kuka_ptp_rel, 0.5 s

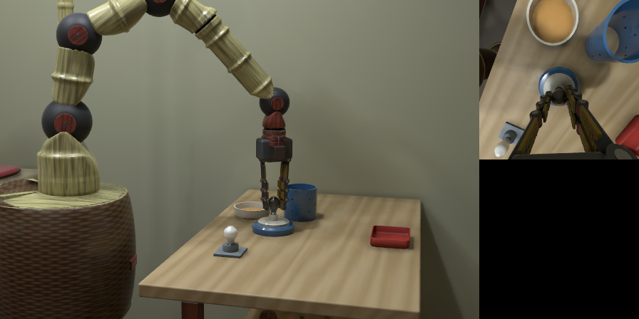R joints -14 10 43 85 0 42 82, 568 137 963, 0 0 -100, 93 37 0, 32. Torso joints 267. Camera 636 -1709 1404, -9 98 -17, 100 9 0

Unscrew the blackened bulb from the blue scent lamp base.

PTP_REL {A1 -0.02, A2 0.18, A3 -0.41, A4 0.26, A5 -0.07, A6 0.00, A7 -59.56}
GRIP(28.7)
